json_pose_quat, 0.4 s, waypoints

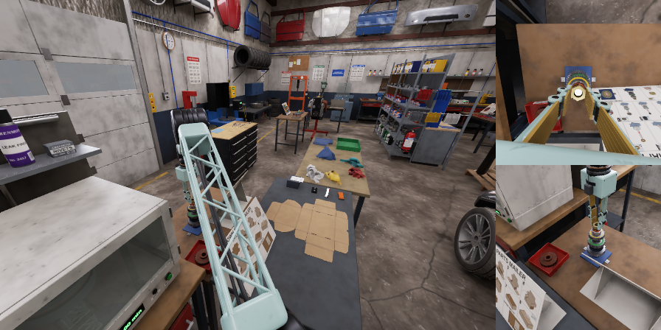R 767 -677 250, 0 0 -100, -16 -99 0, 35. Camera 16 126 989, 36 -83 -43, -92 -40 0
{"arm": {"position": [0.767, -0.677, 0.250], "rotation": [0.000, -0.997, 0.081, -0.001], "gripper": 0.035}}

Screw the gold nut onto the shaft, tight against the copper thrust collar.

{"arm": {"position": [0.768, -0.679, 0.248], "rotation": [0.000, -0.965, 0.261, -0.001], "gripper": 0.051}}
